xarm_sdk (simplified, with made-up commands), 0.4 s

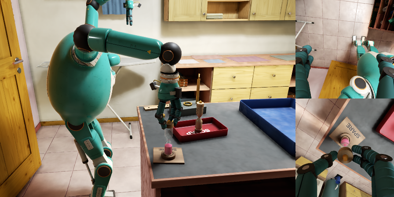R 315 -693 1004, 0 0 -100, 79 61 0, 27, tips 0 -23 146, 12 22 147, -12 22 147. L 289 331 1297, 0 0 -100, 0 -100 0, 126, tips 0 75 145, 12 -74 147, -12 -74 147. Base. Camera 127 -1403 1355, 15 93 -34, 99 -16 -1
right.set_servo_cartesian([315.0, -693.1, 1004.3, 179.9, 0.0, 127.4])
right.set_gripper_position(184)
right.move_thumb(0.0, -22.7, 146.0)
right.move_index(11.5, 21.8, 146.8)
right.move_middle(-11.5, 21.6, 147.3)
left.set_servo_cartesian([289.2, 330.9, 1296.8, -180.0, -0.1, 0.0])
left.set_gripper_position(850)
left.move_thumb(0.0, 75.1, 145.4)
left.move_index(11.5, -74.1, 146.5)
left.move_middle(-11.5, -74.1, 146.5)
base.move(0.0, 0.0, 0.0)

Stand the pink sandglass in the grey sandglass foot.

right.set_servo_cartesian([315.0, -693.1, 1013.9, 179.9, 0.0, 127.4])
right.set_gripper_position(54)
right.move_thumb(0.0, -5.8, 139.0)
right.move_index(11.5, 9.7, 142.6)
right.move_middle(-11.5, 5.7, 141.9)
left.set_servo_cartesian([289.1, 330.8, 1297.0, -180.0, 0.0, 0.0])
